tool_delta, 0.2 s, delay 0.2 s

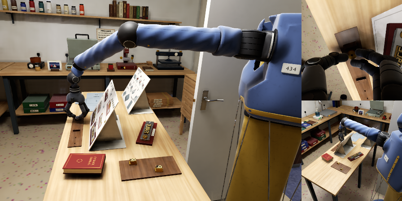R -442 589 1189, 0 100 0, 100 0 -10, 10, tips 0 -20 159, 15 18 162, -15 7 159. Base. Camera 624, 2 35 94, 100 -6 0

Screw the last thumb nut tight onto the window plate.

R499499497500500500490t500505497i500492496m500500500 B500500500
